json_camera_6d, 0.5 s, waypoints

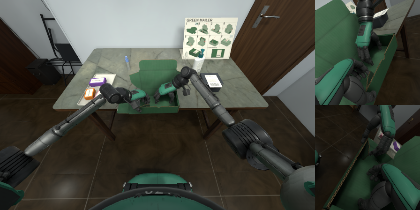R 42 -20 653, 0 61 79, -100 -2 2, 65, tips 15 11 124, 21 96 126, 5 85 124, -12 89 121, -27 92 108. L -76 8 590, 13 60 79, -58 69 -43, 44, tips 15 -17 124, 21 -76 125, 4 -75 125, -12 -76 122, -27 -78 109. Base. Head 0 45. Camera 1282, 0 -61 -79
{"right": {"position": [0.042, -0.020, 0.653], "rotation": [-0.025, 0.793, -0.609, -1.000, -0.018, 0.017], "gripper": 0.065, "thumb": [0.015, 0.011, 0.124], "index": [0.021, 0.096, 0.126], "middle": [0.005, 0.085, 0.124], "ring": [-0.012, 0.089, 0.121], "little": [-0.027, 0.092, 0.108]}, "left": {"position": [-0.076, 0.008, 0.590], "rotation": [0.803, 0.406, -0.437, -0.582, 0.691, -0.429], "gripper": 0.044, "thumb": [0.015, -0.017, 0.124], "index": [0.021, -0.076, 0.125], "middle": [0.004, -0.075, 0.125], "ring": [-0.012, -0.076, 0.122], "little": [-0.027, -0.078, 0.109]}, "base": [0.000, 0.000, 0.000], "head": [0.000, 0.786]}

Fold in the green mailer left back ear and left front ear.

{"right": {"position": [0.045, -0.013, 0.660], "rotation": [-0.025, 0.786, -0.617, -1.000, -0.016, 0.019], "gripper": 0.071, "thumb": [0.015, 0.006, 0.124], "index": [0.021, 0.096, 0.126], "middle": [0.004, 0.088, 0.126], "ring": [-0.012, 0.090, 0.121], "little": [-0.027, 0.092, 0.108]}, "left": {"position": [-0.099, -0.013, 0.547], "rotation": [0.796, 0.407, -0.447, -0.590, 0.688, -0.424], "gripper": 0.042, "thumb": [0.014, -0.018, 0.124], "index": [0.021, -0.075, 0.125], "middle": [0.004, -0.075, 0.126], "ring": [-0.012, -0.076, 0.122], "little": [-0.027, -0.078, 0.109]}, "base": [0.000, 0.000, 0.000], "head": [0.001, 0.786]}
